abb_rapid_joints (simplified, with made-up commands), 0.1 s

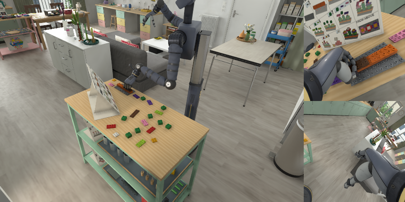R joints 93 44 -54 122 75 -111 67, 457 -169 465, 0 0 -100, 100 0 0, 96, tips 15 -12 123, 21 106 124, 4 106 125, -13 107 122, -28 104 102. L joints -8 21 -4 115 -15 -89 79, 427 364 32, 15 -4 -99, -38 -93 -2, 0, tips 17 -36 104, 19 -52 106, 6 -44 74, -10 -40 66, -21 -39 60. Torso joints 830. Base. Camera -294 1599 893, 30 -76 -57, -92 -38 3
T_ROB_R: MoveAbsJ [93.1,44.1,-53.8,122.0,74.7,-111.3,67.4], v10, fine, tool0;
T_ROB_R: g_MoveTo 96.0;
T_ROB_R: Set_thumb [14.9,-11.9,123.1];
T_ROB_R: Set_index [21.1,105.6,124.2];
T_ROB_R: Set_middle [3.9,106.2,125.3];
T_ROB_R: Set_ring [-12.6,106.7,121.6];
T_ROB_R: Set_little [-28.2,104.3,102.2];
T_ROB_L: MoveAbsJ [-7.6,21.1,-4.0,114.9,-14.7,-88.7,78.9], v10, fine, tool0;
T_ROB_L: g_MoveTo 0.0;
T_ROB_L: Set_thumb [17.4,-35.6,104.0];
T_ROB_L: Set_index [19.3,-51.8,106.2];
T_ROB_L: Set_middle [6.2,-43.6,74.4];
T_ROB_L: Set_ring [-9.9,-40.1,65.9];
T_ROB_L: Set_little [-21.1,-39.2,59.7];
Set_torso [829.6];
Set_base [0.0,0.0,0.0];

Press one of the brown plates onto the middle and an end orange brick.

T_ROB_R: MoveAbsJ [93.0,44.1,-53.8,122.1,74.7,-111.2,67.5], v20, fine, tool0;
T_ROB_L: MoveAbsJ [-8.0,20.3,-4.7,110.4,-15.1,-85.1,80.0], v200, fine, tool0;
T_ROB_L: g_MoveTo 0.5;
T_ROB_L: Set_thumb [17.3,-37.1,106.8];
T_ROB_L: Set_index [18.8,-50.6,108.2];
T_ROB_L: Set_middle [6.1,-43.1,74.0];
T_ROB_L: Set_ring [-10.0,-40.4,65.6];
T_ROB_L: Set_little [-20.8,-39.3,59.7];
Set_torso [828.4];
